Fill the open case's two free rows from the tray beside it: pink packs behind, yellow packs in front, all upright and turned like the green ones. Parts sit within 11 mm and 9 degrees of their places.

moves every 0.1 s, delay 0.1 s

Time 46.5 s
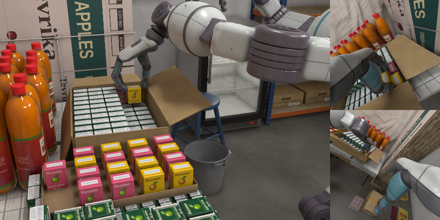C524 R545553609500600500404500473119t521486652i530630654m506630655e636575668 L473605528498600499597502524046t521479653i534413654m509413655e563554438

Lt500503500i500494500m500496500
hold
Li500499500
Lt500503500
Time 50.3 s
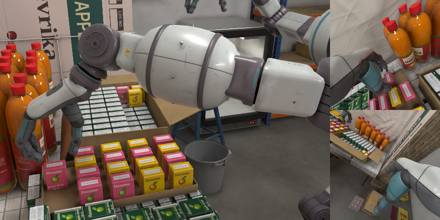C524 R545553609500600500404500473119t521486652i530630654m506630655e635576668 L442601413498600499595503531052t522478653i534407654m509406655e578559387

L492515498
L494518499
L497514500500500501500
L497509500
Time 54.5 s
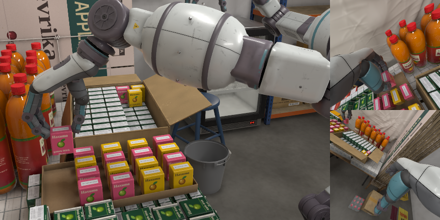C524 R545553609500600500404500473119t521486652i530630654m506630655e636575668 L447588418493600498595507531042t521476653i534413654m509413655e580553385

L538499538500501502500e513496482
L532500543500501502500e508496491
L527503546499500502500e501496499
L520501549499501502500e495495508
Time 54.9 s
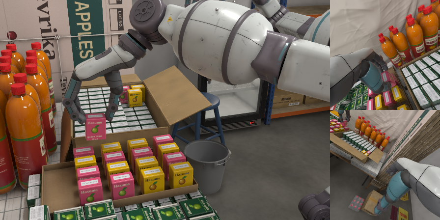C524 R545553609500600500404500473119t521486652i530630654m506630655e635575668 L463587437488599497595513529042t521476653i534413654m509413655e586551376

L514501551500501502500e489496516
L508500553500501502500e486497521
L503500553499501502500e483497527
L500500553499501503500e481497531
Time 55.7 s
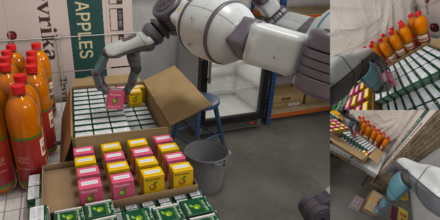C524 R545553609500600500404500473119t521486652i530630654m506630655e635576668 L466588482479598495594522527042t521476653i534413654m509413655e573548400

L499501552499501503500e486496538
L499499552499501503500e486498541
L499501552499501504500e488500540
L499501551499501504500e489501541
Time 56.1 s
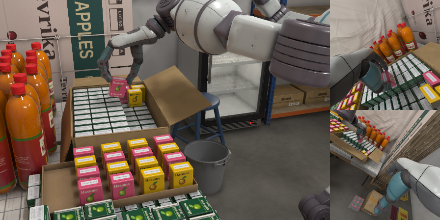C524 R545553609500600500404500473119t521486652i530630654m506630655e635575668 L466588505475596493593526526042t521476653i534413654m509413655e567547418

L499500548499501503500e491499541
L499502540500501503500e493499535
L500503530
L500504518500500502500
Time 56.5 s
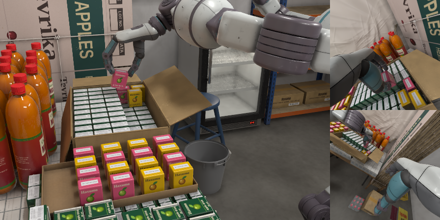C524 R545553609500600500404500473119t521486652i530630654m506630655e635575668 L465588521471595493592530525042t521476653i534413654m509413655e565547430

L500503507
hold
hold
hold
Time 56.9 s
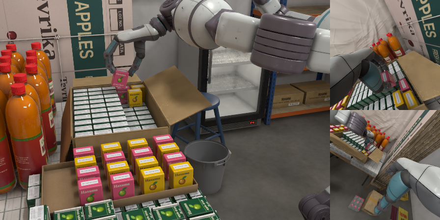C524 R545553609500600500404500473119t521486652i530630654m506630655e636575668 L465589524470595493592531525042t521476653i534413654m509413655e564548434

L500509501499500499500
L501517501499500498500
L505514502
L508505502
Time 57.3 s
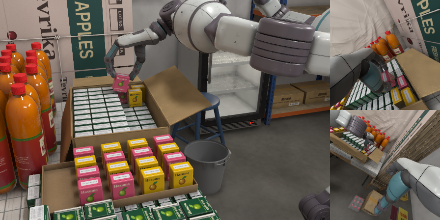C524 R544553609500600500404500473119t521486652i530630654m506630655e636575668 L466594525472596492592529525042t521476653i534413654m509413655e564550435

L512500503500500498500
L511500502500499496500
L501501500502500491500e499498505
L491504498504500485500m499506498
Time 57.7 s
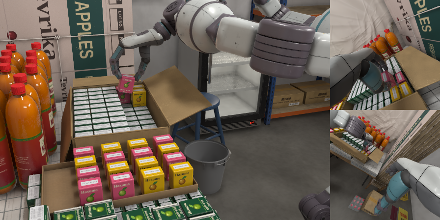C524 R545553609500600500404500473119t521486652i530630654m506630655e636575668 L470595525478597493594523525042t521476653i534413654m509413655e564550435

L487509497504500485500
L490516499503500488500
L494519501502500493500
L496516503
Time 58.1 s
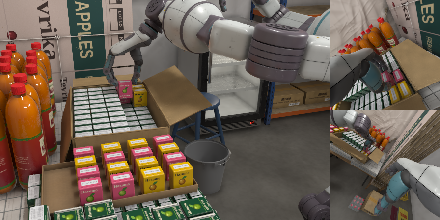C524 R544553609500600500404500473119t521486652i530630654m506630655e635575668 L466600525496600497596505526042t521476653i534413654m509414655e563554439

L498510502500500500500
hold
hold
hold
Lt500495499i500502500m500503499
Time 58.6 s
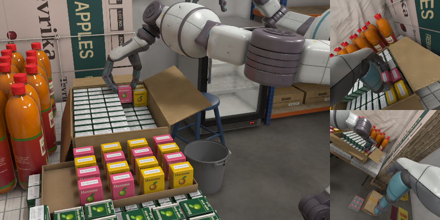C524 R545553609500600500404500473119t521486652i530630654m506630655e635575668 L466604526497600497597504526042t521476653i534413654m509414655e562557441

Lt501500500i500501500m500501500
Lt500501500i500499500m500499500
hold
Lt499500500i500498500m500499500
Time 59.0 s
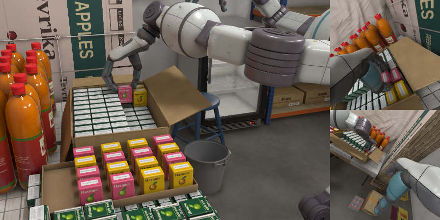C524 R545553609500600500404500473119t521486652i530630654m506630655e635575668 L466604526497600497597504526045t521478654i534412654m509412655e562557441

Lt500501500m500499500
Lt500503500i500495500m500494500
Lt500501500
hold
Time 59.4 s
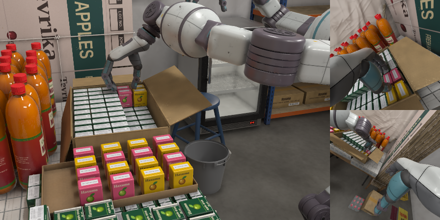C524 R545553609500600500404500473119t521486652i530630654m506630655e635575668 L466604526497600497597504526051t521479654i534408654m509408655e562557441

Lt500499500i500498500
Li500499500
hold
L500496501
L500490501
L501486494e502490494
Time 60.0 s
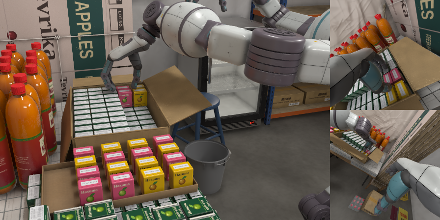C524 R545553609500600500404500473119t521486652i530630654m506630655e635575668 L466603526497600497597504526052t521478654i534406654m509406655e562556441

L501486482e503489483
L501489467501499500500e504493470
L501494455e505499460
L501498448e507501455
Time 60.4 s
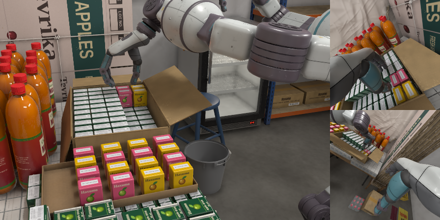C524 R545553609500600500404500473119t521486652i530630654m506630655e635575668 L466598519496600498596504526052t521478654i534406654m509406655e563553434

L502501447e508502456
L502500448500499499500e511500457
L502500449e513502458
L501499448e513502461
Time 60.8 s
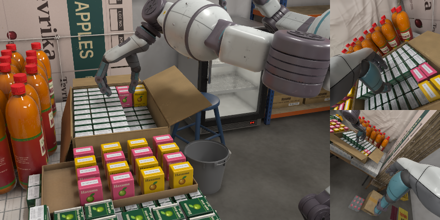C524 R545553609500600500404500473119t521486652i530630654m506630655e635575668 L467597493496600498596504527052t521478654i534406654m509406655e568553410

L501500447e514503462
L502501448501499499500e516503462
L502501448e518504462
L501499448e518503465
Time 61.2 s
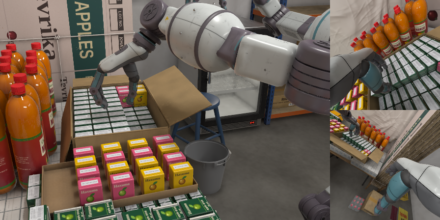C524 R545553609500600500404500473119t521486652i530630654m506630655e635575668 L467597470497600499596503528052t521478654i534406654m509406655e575555393

L501499448500499500500e518502468
L500501449e518504470
L498500448e517502473
L494501448
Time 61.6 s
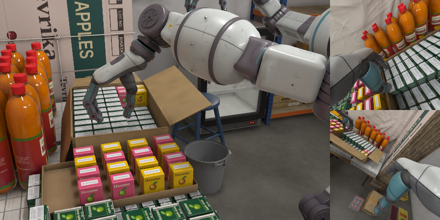C524 R545553609500600500404500473119t521486652i530630654m506630655e636575668 L467597451497600499596503529052t521478654i534406654m509406655e581556383

L490498449501499500500
L487501452
L482501457500499500500e503502495
L482504467e501501499
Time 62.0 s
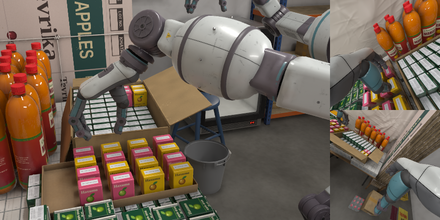C524 R545553609500600500404500473119t521486652i530630654m506630655e635575668 L463597426497600500595502530052t521478654i534406654m509406655e587558374

L486509479
L492510488
L497506495
hold
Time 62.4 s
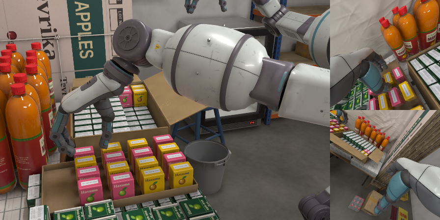C524 R545553609500600500404500473119t521486652i530630654m506630655e635575668 L457601418498600500595502530052t521478654i534406654m509406655e587560374

L500500501
hold
L498504500
L494511499
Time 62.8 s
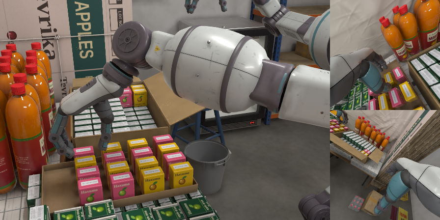C524 R545553609500600500404500473119t521486652i530630654m506630655e635575668 L457601418497600499595503530052t521478654i534406654m509406655e586560374

L492516498
L495515499
L498512500
L497508499
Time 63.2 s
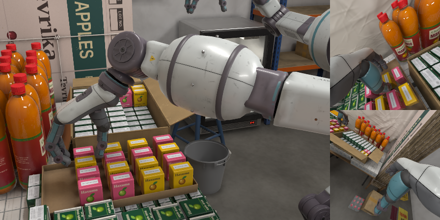C524 R545553609500600500404500473119t521486652i530630654m506630655e635575668 L455606417498600499595502530052t521478654i534406654m509406655e585563375

L496505499500499501500
hold
L499501500500500500500
Lt500499499
